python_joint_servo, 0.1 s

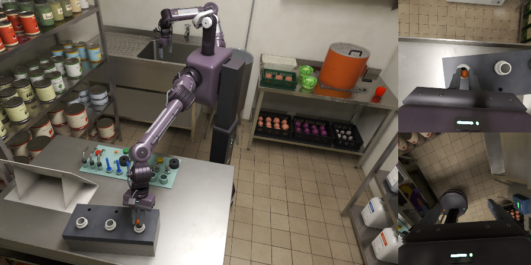R joints -35 144 46 99 -79 40 139, 484 -241 354, 0 0 -100, 0 -100 0, 110. L joints 53 125 -107 56 -41 28 144, -84 865 190, -8 33 -94, 97 24 0, 17. Torso joints 751. Base. Camera -505 1290 1109, 32 -71 -63, -89 -45 6
right.servo_j([-0.609, 2.507, 0.807, 1.722, -1.381, 0.704, 2.430])
right.gripper.move(0.110)
left.servo_j([0.926, 2.173, -1.875, 0.970, -0.720, 0.484, 2.518])
left.gripper.move(0.017)
torso.move(0.751)
base.move(0.000, 0.000, 0.000)

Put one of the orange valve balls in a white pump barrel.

left.servo_j([0.938, 2.164, -1.891, 0.958, -0.714, 0.485, 2.517])
left.gripper.move(0.012)
